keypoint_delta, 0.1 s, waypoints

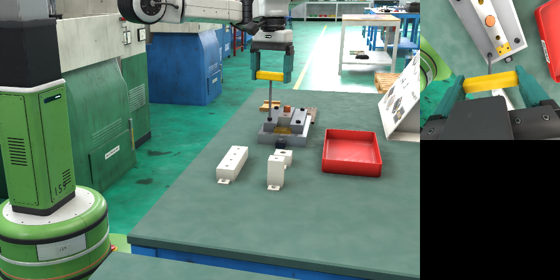R 162 218 1209, 0 100 0, 84 0 -55, 83. Base. Camera 398, 0 31 95, 100 1 0

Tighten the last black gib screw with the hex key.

R500502500549500529450499471 B500500500
